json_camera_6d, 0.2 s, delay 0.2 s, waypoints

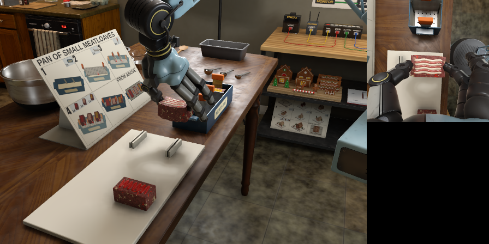R -24 -55 959, 18 63 75, 91 18 -37, 66, tips 0 -46 176, 30 95 176, 0 44 178, -30 95 176. Camera 562, 0 -89 -46
{"arm": {"position": [-0.024, -0.055, 0.959], "rotation": [0.363, -0.756, 0.545, 0.914, 0.176, -0.365], "gripper": 0.066, "thumb": [0.000, -0.046, 0.176], "index": [0.030, 0.095, 0.176], "middle": [0.000, 0.044, 0.178], "ring": [-0.030, 0.095, 0.176]}}

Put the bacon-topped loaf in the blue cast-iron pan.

{"arm": {"position": [0.016, -0.097, 1.039], "rotation": [0.364, -0.757, 0.543, 0.914, 0.176, -0.367], "gripper": 0.052, "thumb": [0.000, -0.040, 0.175], "index": [0.030, 0.095, 0.176], "middle": [0.000, 0.035, 0.177], "ring": [-0.030, 0.095, 0.176]}}
